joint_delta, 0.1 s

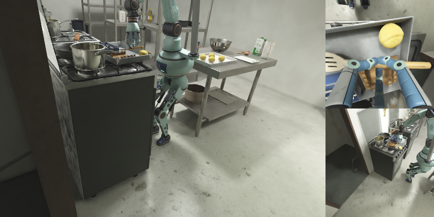R joints -11 6 115 12 47 -57, 387 124 998, 1 19 -98, 51 85 17, 10, tips 0 -11 144, 7 -2 145, -19 9 146. Torso joints 247. Base. Camera 1078 1317 1314, -56 -67 -49, -80 60 10

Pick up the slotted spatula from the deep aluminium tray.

R434510488494488588490t500506497i484496491m517492491 B500500500
